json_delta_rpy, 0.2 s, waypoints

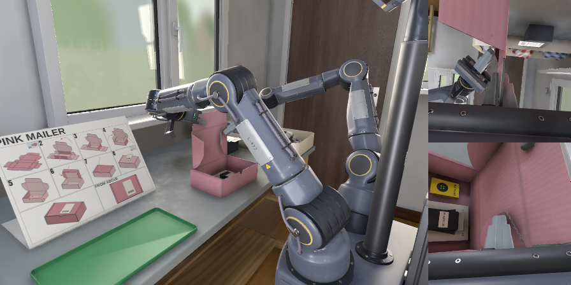R 561 -75 187, 44 67 -60, 79 4 62, 0. L 583 43 243, 4 -91 -41, 100 5 -2, 2. Base. Camera -133 734 447, 66 -70 -28, -72 -69 1

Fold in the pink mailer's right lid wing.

{"right": {"position": {"x": 4.1, "y": 2.6, "z": 0.1}, "rotation": {"roll": 0.1, "pitch": -0.6, "yaw": 0.0}}, "left": {"position": {"x": -0.8, "y": -1.1, "z": 0.2}, "rotation": {"roll": 0.0, "pitch": 0.1, "yaw": 0.0}, "grip": 0.00}}
